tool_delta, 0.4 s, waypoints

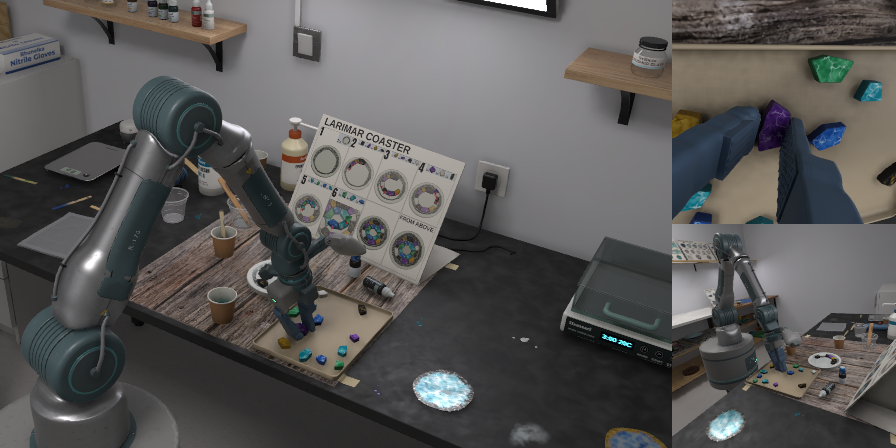R -7 1017 1383, 19 96 19, 69 -27 67, 21. Base. Camera 1034, 3 49 87, 100 -5 0

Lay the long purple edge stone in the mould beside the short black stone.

R500501496500500500494 B500500500
